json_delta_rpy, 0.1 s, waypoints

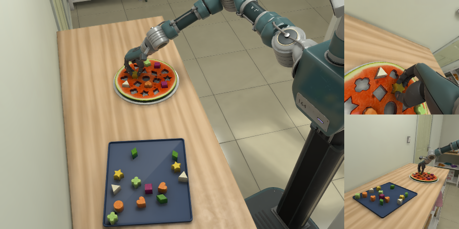R 402 -655 44, 1 0 -100, 67 -74 0, 15, tips 15 32 124, 24 61 125, 6 62 125, -10 43 56, -22 42 51. Base. Camera 803 465 1067, -31 -60 -74, -89 46 0

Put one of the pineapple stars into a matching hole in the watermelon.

{"arm": {"position": {"x": -0.2, "y": 0.1, "z": -12.4}, "rotation": {"roll": -0.2, "pitch": 0.4, "yaw": 0.6}, "grip": 0.00, "thumb": {"thumb_x": 1.3, "thumb_y": 10.5, "thumb_z": -2.8}, "index": {"index_x": -1.1, "index_y": -5.9, "index_z": -1.8}, "middle": {"middle_x": -0.1, "middle_y": -4.8, "middle_z": -1.7}, "ring": {"ring_x": -0.3, "ring_y": -0.6, "ring_z": 0.1}, "little": {"little_x": 0.4, "little_y": 0.0, "little_z": 0.0}}, "base": {"forward": -0.4, "left": 0.0, "turn_left": 0.0}}
